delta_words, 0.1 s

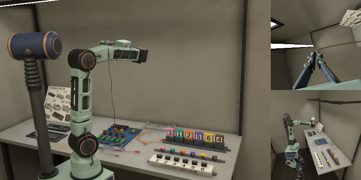R -187 127 1538, -73 -17 66, -13 99 11, 6. Base. Camera 1644, -2 26 97, 100 6 0

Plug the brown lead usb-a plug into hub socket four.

R right 0 close 6 B500500500
